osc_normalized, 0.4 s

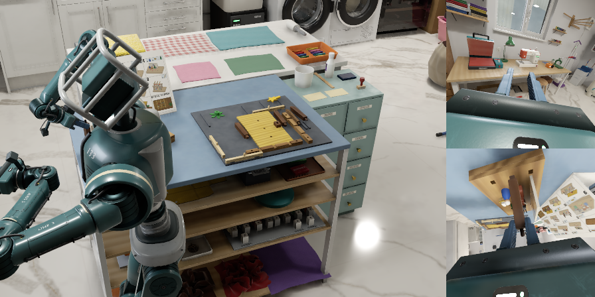R 213 -507 182, -63 -44 -64, 57 -82 0, 19. L 455 13 347, 97 -26 0, -26 -97 -1, 30. Base. Camera -56 1296 1225, -13 -82 -55, -99 15 0

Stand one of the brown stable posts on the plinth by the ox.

[0.013, -0.027, -0.011, 0.000, 0.000, 0.000, 1.00, 0.000, 0.000, 0.000, 0.000, 0.000, 0.000, 0.45, 0.000, 0.000, 0.000]
